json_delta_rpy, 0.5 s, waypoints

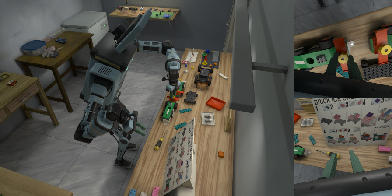R 373 -493 255, 67 15 -72, 22 -98 0, 32. L 476 28 94, 1 -1 -100, 57 82 0, 24. Base. Camera 595 -1219 1127, -20 74 -64, 97 22 -4

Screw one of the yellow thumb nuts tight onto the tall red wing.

{"right": {"position": {"x": 0.0, "y": 0.2, "z": 0.2}}, "left": {"position": {"x": 0.2, "y": 0.8, "z": 0.1}, "rotation": {"roll": 0.0, "pitch": 0.3, "yaw": 0.9}, "grip": 0.33}, "base": {"forward": 0.0, "left": -0.1, "turn_left": 0.0}}
